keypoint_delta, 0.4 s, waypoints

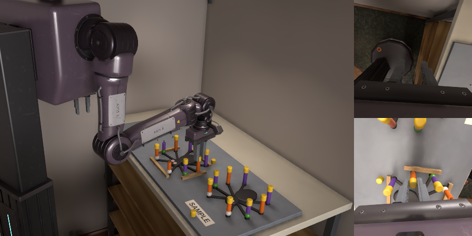R 109 658 1144, 0 100 0, -75 0 -66, 17. L -381 608 1416, 0 100 0, 84 0 54, 34. Base. Camera 745, 2 40 91, 100 -4 0

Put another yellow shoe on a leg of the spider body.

R500500501513500509488500487 L500500500 B500500500
